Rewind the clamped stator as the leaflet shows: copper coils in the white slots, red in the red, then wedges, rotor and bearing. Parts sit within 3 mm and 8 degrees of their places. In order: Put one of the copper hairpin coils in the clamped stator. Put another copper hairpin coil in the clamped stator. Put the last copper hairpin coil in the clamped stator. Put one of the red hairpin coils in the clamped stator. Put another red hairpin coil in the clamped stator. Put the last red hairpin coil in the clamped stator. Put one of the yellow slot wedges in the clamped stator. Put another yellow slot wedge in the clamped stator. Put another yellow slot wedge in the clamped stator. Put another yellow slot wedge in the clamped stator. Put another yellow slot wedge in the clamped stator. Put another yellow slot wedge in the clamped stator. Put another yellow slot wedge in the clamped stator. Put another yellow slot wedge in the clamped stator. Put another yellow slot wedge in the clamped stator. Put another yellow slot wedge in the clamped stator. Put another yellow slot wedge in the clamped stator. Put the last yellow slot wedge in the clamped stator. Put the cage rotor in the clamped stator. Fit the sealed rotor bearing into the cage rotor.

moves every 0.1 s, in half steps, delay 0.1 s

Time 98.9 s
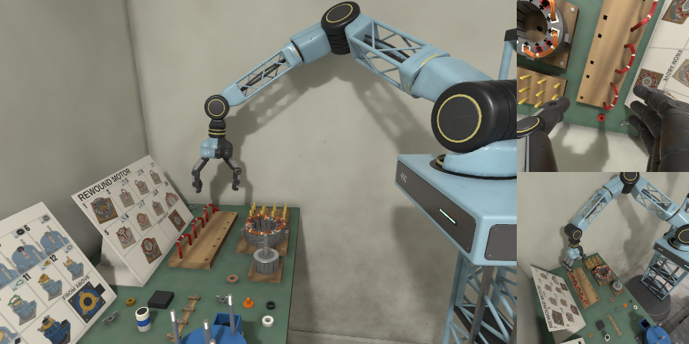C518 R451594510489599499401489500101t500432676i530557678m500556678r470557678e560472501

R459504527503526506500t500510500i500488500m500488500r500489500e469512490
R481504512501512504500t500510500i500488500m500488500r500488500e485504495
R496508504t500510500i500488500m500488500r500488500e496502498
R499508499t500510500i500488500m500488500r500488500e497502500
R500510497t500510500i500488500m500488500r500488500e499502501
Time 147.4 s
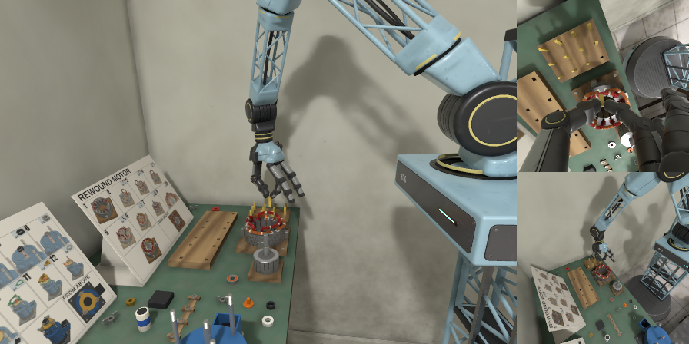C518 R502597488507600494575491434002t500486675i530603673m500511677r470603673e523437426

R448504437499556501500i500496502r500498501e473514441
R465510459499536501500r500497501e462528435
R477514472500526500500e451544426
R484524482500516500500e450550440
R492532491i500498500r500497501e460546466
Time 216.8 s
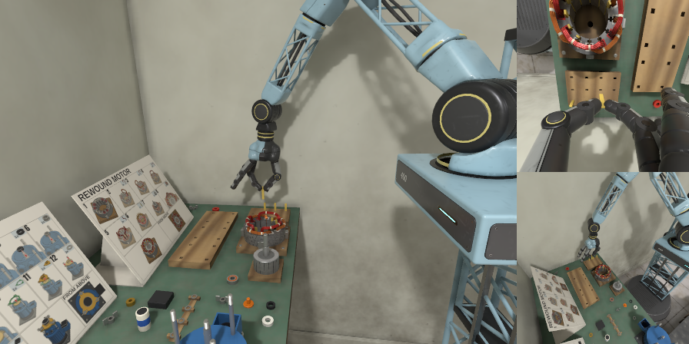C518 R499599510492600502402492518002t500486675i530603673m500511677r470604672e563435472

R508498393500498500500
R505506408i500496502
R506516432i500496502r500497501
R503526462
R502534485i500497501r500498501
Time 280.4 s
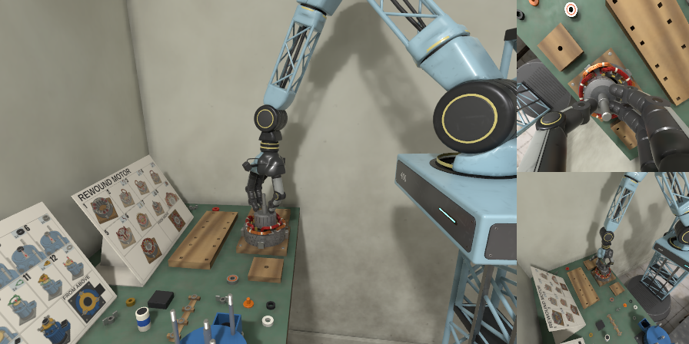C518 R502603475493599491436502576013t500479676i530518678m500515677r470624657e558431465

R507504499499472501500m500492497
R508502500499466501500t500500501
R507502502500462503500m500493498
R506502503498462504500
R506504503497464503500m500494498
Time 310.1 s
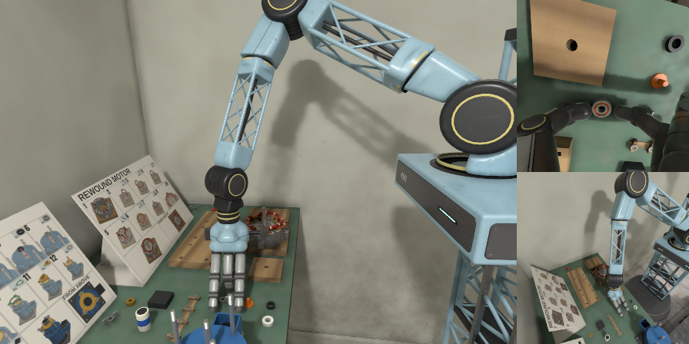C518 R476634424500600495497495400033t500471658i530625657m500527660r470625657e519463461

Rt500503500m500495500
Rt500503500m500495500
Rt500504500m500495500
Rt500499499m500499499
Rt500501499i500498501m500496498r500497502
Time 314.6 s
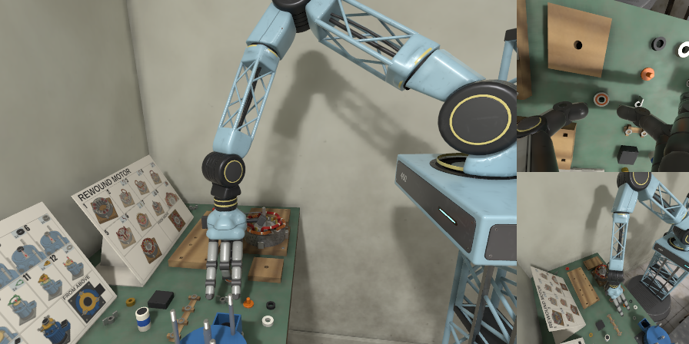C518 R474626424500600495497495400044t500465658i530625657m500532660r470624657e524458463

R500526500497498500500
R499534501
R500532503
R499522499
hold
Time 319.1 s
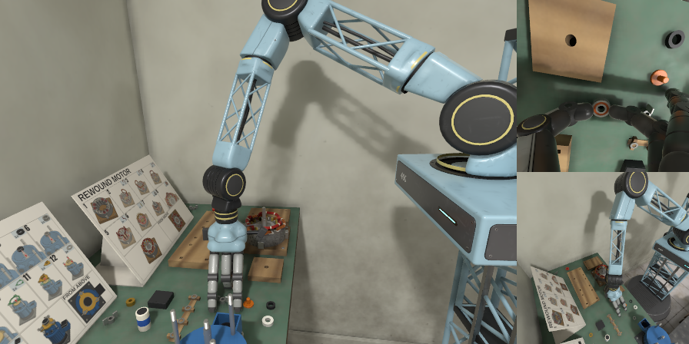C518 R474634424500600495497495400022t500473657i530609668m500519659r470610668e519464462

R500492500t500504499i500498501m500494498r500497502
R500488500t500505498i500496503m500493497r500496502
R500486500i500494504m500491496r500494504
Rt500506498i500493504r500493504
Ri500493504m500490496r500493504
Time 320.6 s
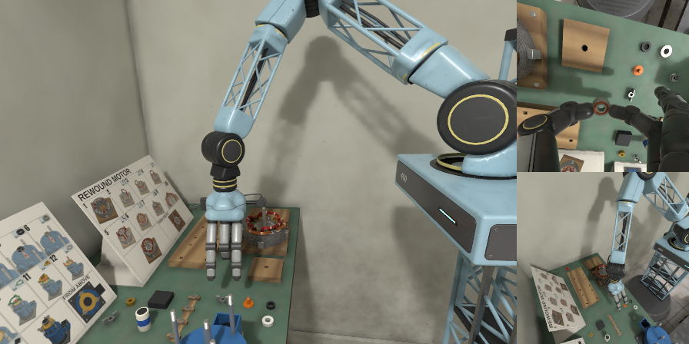C518 R475608426499600496496496400021t500474658i530595676m500519661r470595676e536446464

R536452578499506499500
R545468600499508499500
R550476608501510499500
R552478610501510499500e580484540
R552480610501510499500e580488540
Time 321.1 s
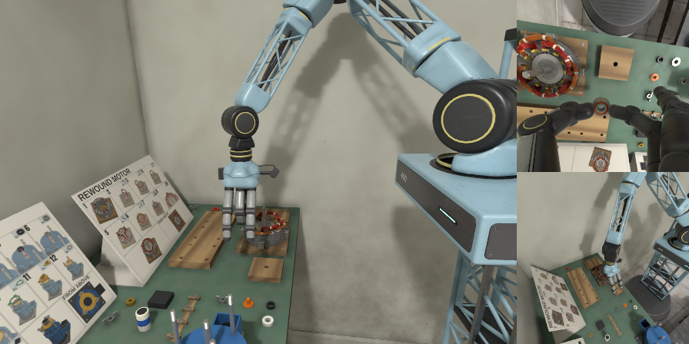C518 R486599448499600496490496401021t500474658i530595677m500519661r470595676e553440472

R552482610501510499500e579490536
R549486604501510499500
R539500581500508500500
R526516555500506500500
R513524529
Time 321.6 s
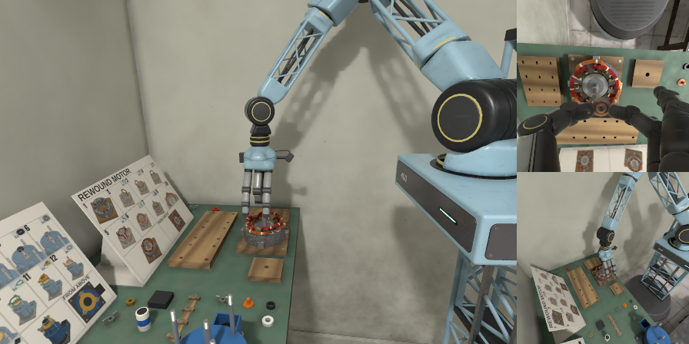C518 R498597474499600496481495402021t500474658i530595677m500519661r470595676e573439483

R504522510
R500512500
hold
hold
hold
R500502497503500500500
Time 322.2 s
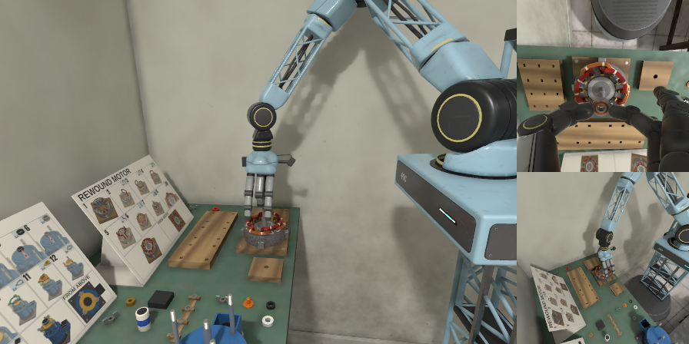C518 R499600475499600496481496402021t500474658i530594677m500519661r470595676e571441484

R502504496504500499500
R502506496
R499508499
R501512501
R500512500
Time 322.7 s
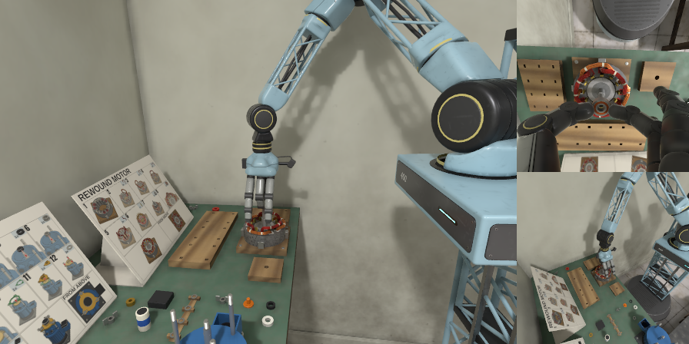C518 R499602475500600498481498402021t500474658i530594677m500519661r470595676e569441483

R501512499
R500512500
R500512500
R500510500
R500510500
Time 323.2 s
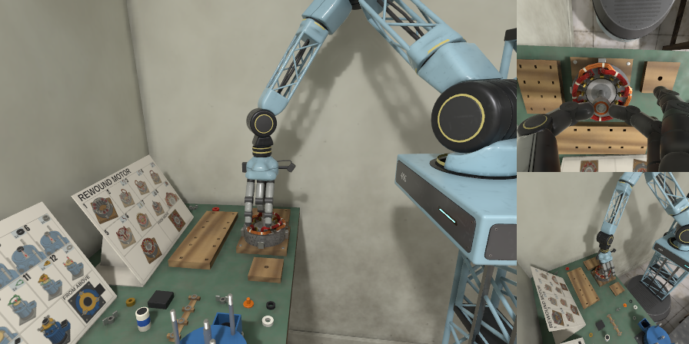C518 R499605475500600498481498402021t500474659i530594677m500519660r470595676e567443483

R500510500
R500512500
R500512500
R501512499
R501510499
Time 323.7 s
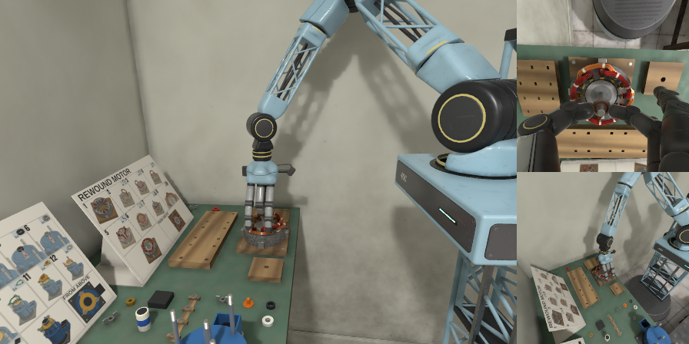C518 R499609475500600498481498402021t500474659i530594677m500519660r470595676e565445484

R500510500
R500512500
R500512500
hold
hold
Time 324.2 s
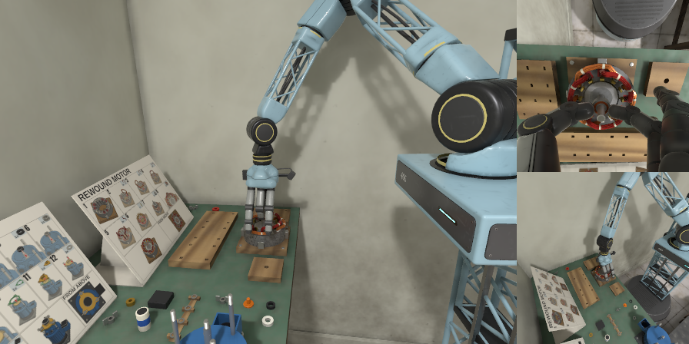C518 R499611475500600498481498402021t500474658i530594677m500519660r470595676e563446485

Rt500505498m500492497
Rt500502499m500497499
Rt500499500m500501500
hold
Rt500498500m500502500
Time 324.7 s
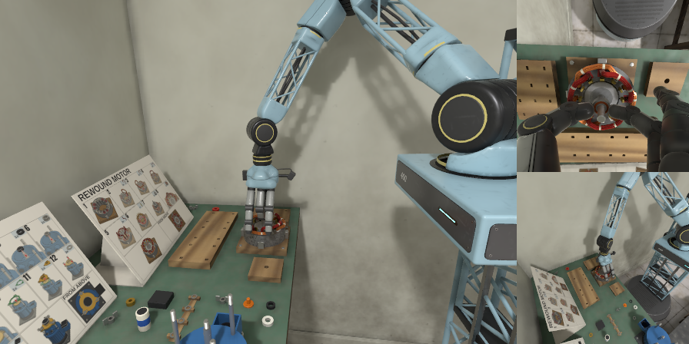C518 R499611475500600498481498402022t500474658i530594677m500519661r470595676e563446484

Rt500498500
Rt500497500i500509496m500505500r500508496
Rt500494500i500517491m500508500r500516491
Rt500492500i500523486m500510500r500517491
Rt500494500i500519487r500516490
Rt500497500i500512491r500513491
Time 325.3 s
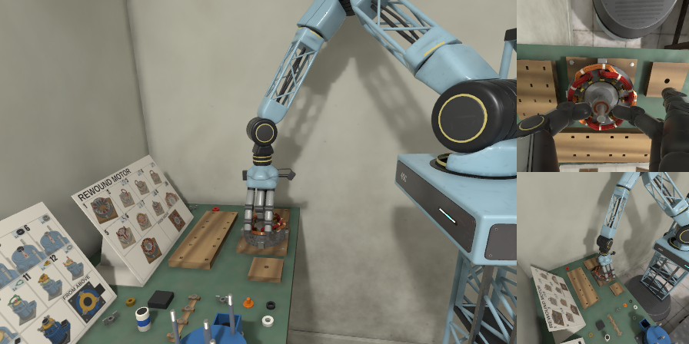C518 R499611475500600498481498402038t500467658i530613667m500528661r470610668e563446484

Ri500508493r500511491
Rm500501499r500508493
Rr500505496
Ri500502498r500503498
hold
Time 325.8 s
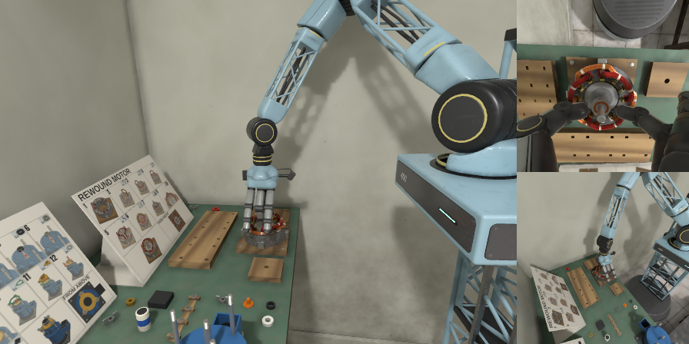C518 R499611475500600498481498402042t500466658i530623658m500531660r470623658e563446484

Rt500501500
R500498500
R500488500
R500474500e521488500
R501450499
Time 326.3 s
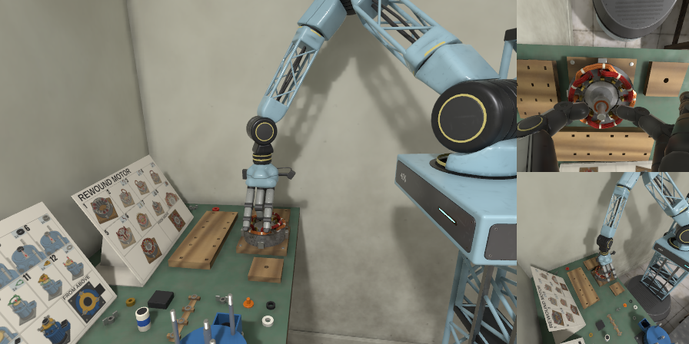C518 R499609475500600498481498402042t500466658i530624657m500531660r470625657e565445484

R501430499
R500416500
R500414500
R499416501
R500422500e549466480
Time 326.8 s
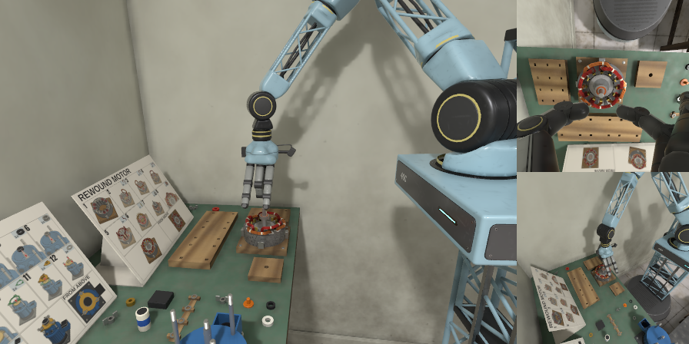C518 R499588475499600498481498402042t500466658i530624657m500531660r470625657e577433477

R500440500e536476486
R501462501
R499484501
hold
hold
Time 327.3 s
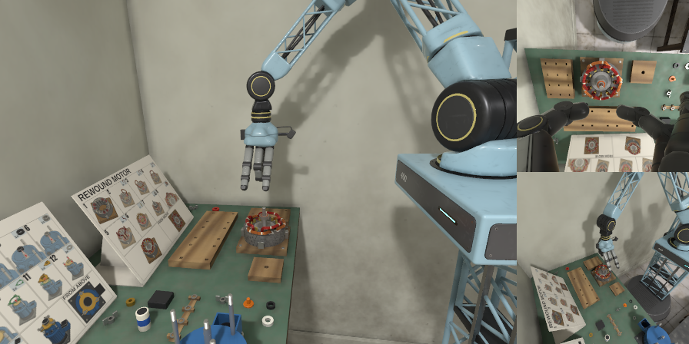C518 R499579475500600498481498402042t500466658i530624657m500531660r470625657e582429474

hold
hold
hold
hold
hold
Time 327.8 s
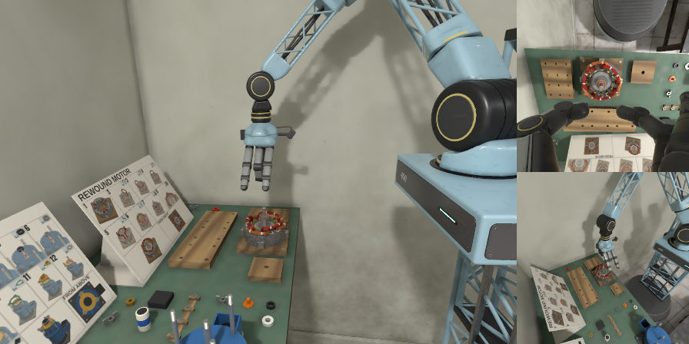C518 R499579475500600498481498402042t500466658i530624657m500531660r470625657e582429475

hold
hold
hold
hold
hold
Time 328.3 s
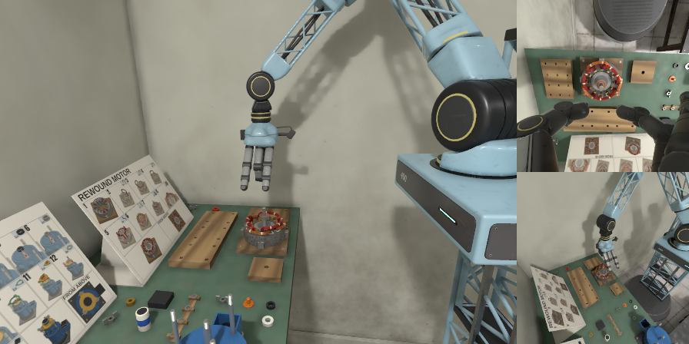C518 R499579475500600498481498402042t500466658i530624657m500531660r470625657e582429475

done
